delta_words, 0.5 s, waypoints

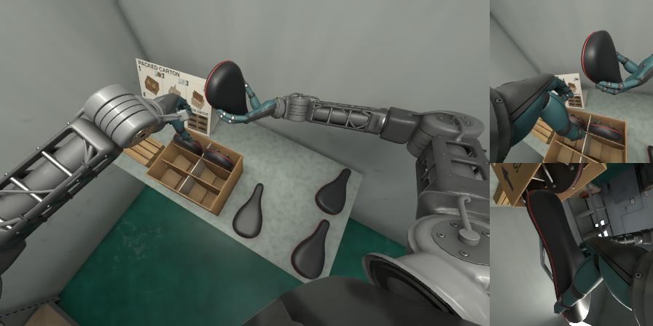R -43 443 403, -78 -45 43, -59 30 -75, 96, tips 16 -13 123, 22 106 123, 4 111 123, -12 108 121. L -158 423 284, 19 98 4, 20 0 -98, 74, tips 15 -2 124, 24 -91 126, 6 -91 125, -10 -40 66. Base. Head -30 68. Camera 897, 0 93 38, 100 0 0

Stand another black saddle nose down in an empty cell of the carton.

R up 1 away 1 tipaway 0 close 5t496540503i497479504m501487501r502485503 L right 52 up 112 away 70 tipnear 4 ccw 32 tipright 9 open 1t500500500m500500500r500500500 B500500500 E499500
